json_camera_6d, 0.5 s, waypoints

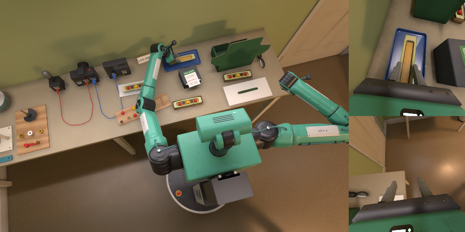R 696 -166 1381, 56 7 83, 33 90 -30, 57. L 26 -393 1622, 62 9 78, 25 92 -31, 33. Base. Camera 1461, -2 -31 -95
{"right": {"position": [0.696, -0.166, 1.381], "rotation": [0.763, -0.436, -0.477, 0.326, 0.897, -0.299], "gripper": 0.057}, "left": {"position": [0.026, -0.393, 1.622], "rotation": [0.740, -0.387, -0.550, 0.252, 0.918, -0.306], "gripper": 0.033}, "base": [0.000, 0.000, 0.000]}

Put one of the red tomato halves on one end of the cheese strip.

{"right": {"position": [0.696, -0.166, 1.380], "rotation": [0.762, -0.436, -0.478, 0.326, 0.897, -0.299], "gripper": 0.057}, "left": {"position": [-0.019, -0.392, 1.570], "rotation": [0.733, -0.396, -0.553, 0.261, 0.915, -0.308], "gripper": 0.033}, "base": [0.000, 0.000, 0.000]}
